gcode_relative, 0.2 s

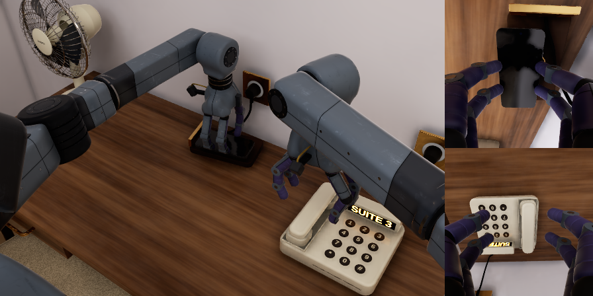R 640 -24 192, 0 0 -100, 0 100 0, 89, tips 22 -54 176, 22 54 176, -22 55 176, -22 -54 176. L 814 325 67, 3 1 -100, 98 21 3, 51, tips 22 34 175, 22 -36 176, -22 -36 176, -22 38 176. Camera 28 -284 874, 60 47 -65, 59 -81 -4

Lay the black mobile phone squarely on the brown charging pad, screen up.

T1 G91 G1 X0.0 Y0.0 Z0.0 A0.0 B0.0 C0.0 S89.5
T2 G91 G1 X6.4 Y1.1 Z-13.6 A0.0 B0.0 C0.0 S36.4
